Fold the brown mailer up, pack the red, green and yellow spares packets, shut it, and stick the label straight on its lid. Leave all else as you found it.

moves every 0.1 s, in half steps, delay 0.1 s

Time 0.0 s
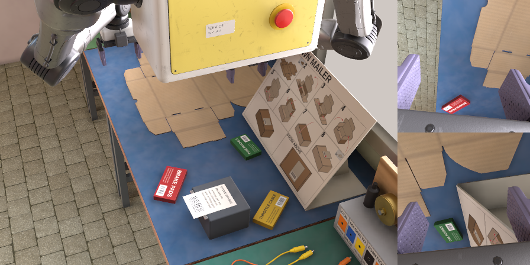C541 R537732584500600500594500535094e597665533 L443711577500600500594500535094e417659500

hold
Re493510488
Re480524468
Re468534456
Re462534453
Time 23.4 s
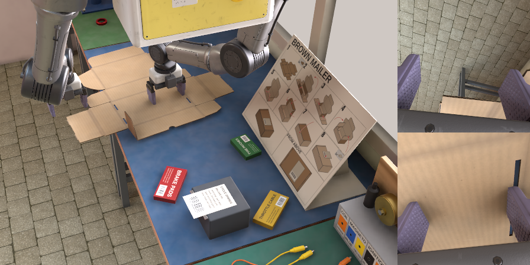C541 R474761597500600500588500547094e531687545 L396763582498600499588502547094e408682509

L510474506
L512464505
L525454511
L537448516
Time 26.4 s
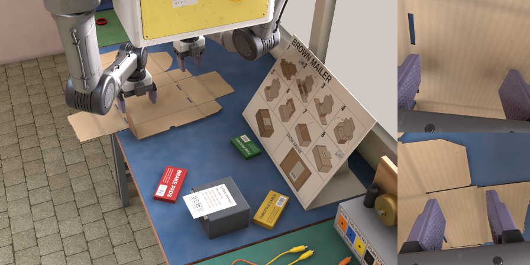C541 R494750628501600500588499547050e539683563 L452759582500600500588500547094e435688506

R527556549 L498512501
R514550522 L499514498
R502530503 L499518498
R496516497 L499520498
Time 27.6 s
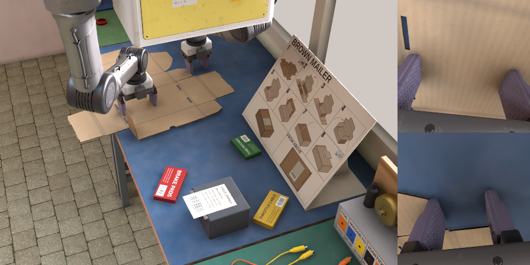C541 R499761638503600502588497547049e535678574 L451761582500600500588500547094e435688507

R484472488
R482474487
R484478488
R500490496
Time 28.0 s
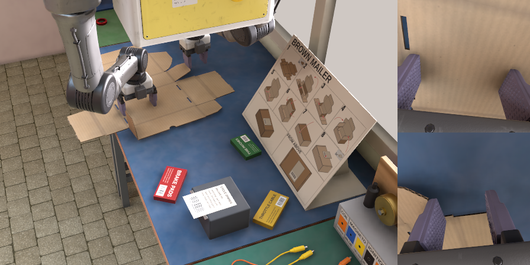C541 R497754637503600502588497547049e537679572 L451761583500600500588500547094e435688507

R516506505
R521534509
R516552507
R499536498
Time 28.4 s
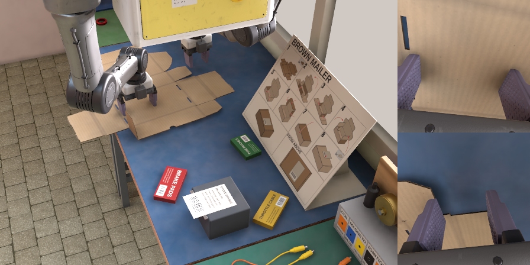C541 R499756638502600501588498547050e537679573 L451761583500600500588500547094e436688507

R489510492
R485488494
R484474493
R474458487
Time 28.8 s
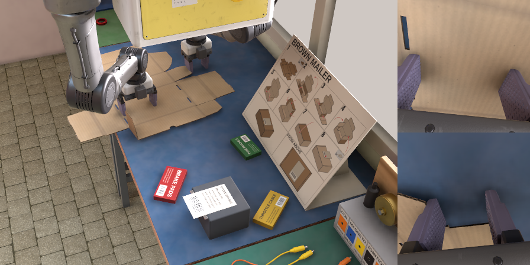C541 R499760637503600501588497547050e535678574 L451761583500600500588500547093e435688507

R463450479
R450454473
R443464468
R437482464
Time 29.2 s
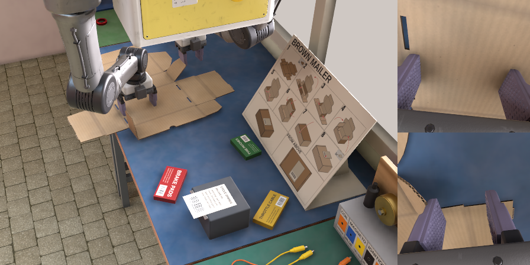C541 R493750635502600501588497547050e536680569 L451761583500600500588500547093e435688507

R440494467
R443508468
R444522469
R454538475
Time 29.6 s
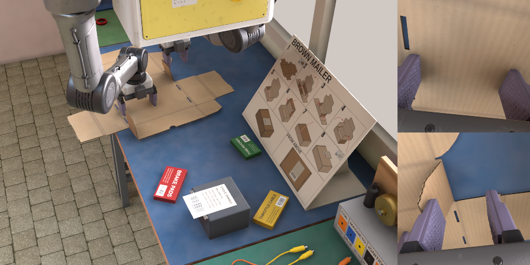C541 R479748627502600501588498547050e528680566 L451761583500600500588500547093e436688507

R464548481
R479544487
R490532494
R499516498
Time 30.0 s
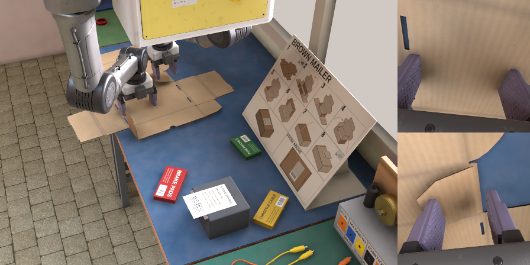C541 R471757623502600501588498547050e520677567 L451761583500600500588500547093e436688507

hold
R502504499
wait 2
R503460498
R510420494
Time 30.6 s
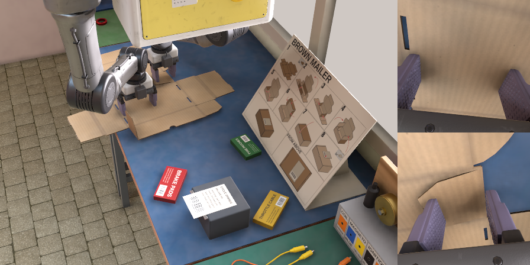C541 R470759623502600501588498547050e519677568 L451761583500600500588500547093e436688507

R539430476500500500500e566536454
R571464455
R590488443498498501500
R591496442
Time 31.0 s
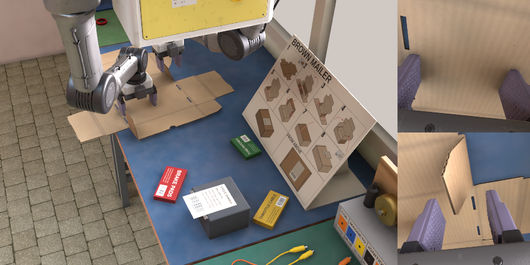C541 R478746618501600501588498547050e532684558 L451761583500600500588500547093e436688507

R595500445498500501500
R598504445
R598510450
R598514454501500497500
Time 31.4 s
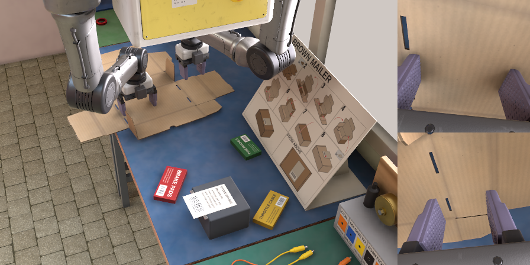C541 R498746605500600500588500547050e550689544 L451761583500600500588500547093e436688507

R597516457
R594522459501500497500
R576546464
R552566471
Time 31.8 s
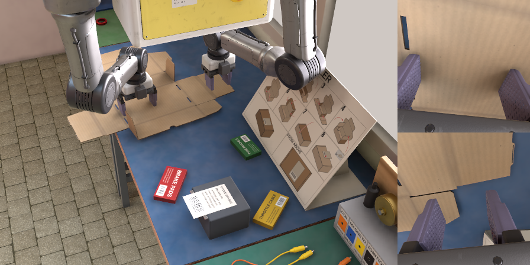C541 R518749596502600501588498547050e568687533 L451761583500600500588500547093e436688507

R528554484
R509530495
R497516499
R495510498
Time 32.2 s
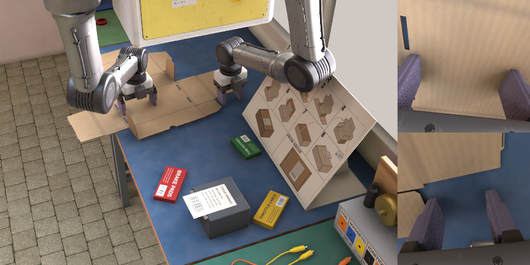C541 R526760592502600501588498547050e571687530 L451761583500600500588500547093e436688507

R494504497
R493500495
R492500493
R491498496
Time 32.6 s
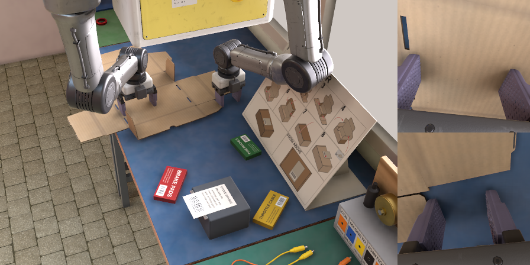C541 R524762591502600501588498547050e569687530 L451761583500600500588500547093e436688507

R490488494
R490478494
R489474492
R488472491
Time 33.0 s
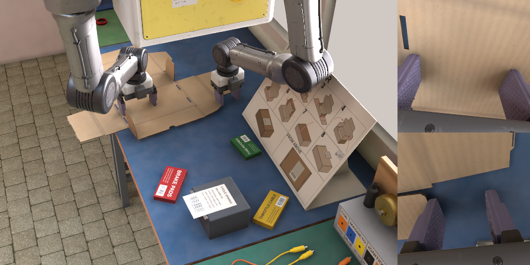C541 R523759591503600501588497547050e570687529 L451761583500600500588500547094e435688507

R487474489
R490478490
R504488500
R521504509
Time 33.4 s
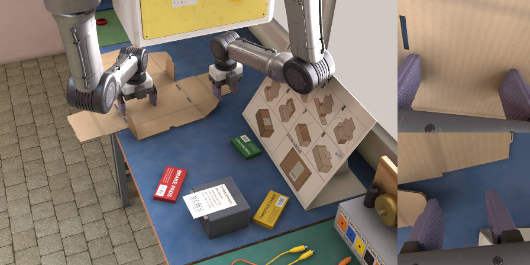C541 R522753590502600501588497547050e570687528 L451761583500600500588500547093e435688507

R525532511
R515552506
R498538497
R489510492
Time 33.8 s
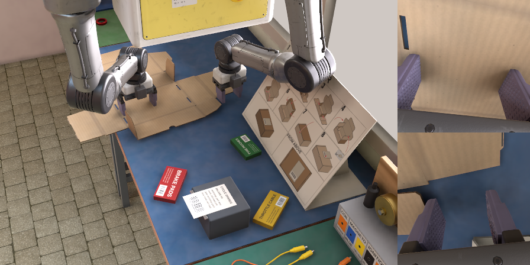C541 R525759592502600501588498547050e571687530 L451761583500600500588500547093e436688507

R487488493
R489476492
R479460487
R468450479500498500500
